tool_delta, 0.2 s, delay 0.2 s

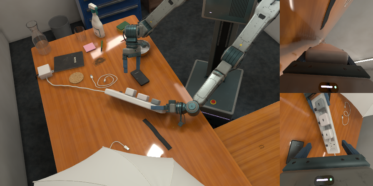R -138 1070 990, -7 81 -58, -54 -52 -66, 105. L -16 1210 812, -97 17 20, -25 -82 -52, 94. Camera 1282, -7 79 60, 100 9 0

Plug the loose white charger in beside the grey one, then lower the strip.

R500500499 L499485498505499466489
